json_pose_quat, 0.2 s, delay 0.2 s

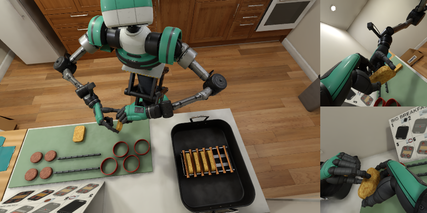R 483 68 175, -17 85 -50, 98 20 0, 65, tips 15 -8 124, 15 100 125, 6 45 64, -10 42 57, -22 41 52. L 476 90 195, 36 -57 -74, -15 74 -65, 22, tips 15 -21 124, 15 -72 126, 7 -44 74, -10 -40 66, -22 -39 59. Base. Camera 721 369 846, -48 -17 -86, -30 95 -2
{"right": {"position": [0.483, 0.068, 0.175], "rotation": [0.386, -0.548, -0.670, -0.319], "gripper": 0.065, "thumb": [0.015, -0.008, 0.124], "index": [0.015, 0.100, 0.125], "middle": [0.006, 0.045, 0.064], "ring": [-0.010, 0.042, 0.057], "little": [-0.022, 0.041, 0.052]}, "left": {"position": [0.476, 0.090, 0.195], "rotation": [0.144, -0.136, 0.922, -0.333], "gripper": 0.022, "thumb": [0.015, -0.021, 0.124], "index": [0.015, -0.072, 0.126], "middle": [0.007, -0.044, 0.074], "ring": [-0.010, -0.040, 0.066], "little": [-0.022, -0.039, 0.059]}, "base": [0.000, 0.000, 0.000]}

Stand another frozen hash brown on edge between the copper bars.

{"right": {"gripper": 0.050, "thumb": [0.015, 0.003, 0.126], "index": [0.015, 0.090, 0.127], "ring": [-0.011, 0.041, 0.058]}, "left": {"position": [0.477, 0.088, 0.192], "rotation": [0.145, -0.137, 0.922, -0.332], "gripper": 0.016, "thumb": [0.015, -0.026, 0.124], "index": [0.015, -0.065, 0.126], "ring": [-0.010, -0.040, 0.065], "little": [-0.022, -0.040, 0.059]}}
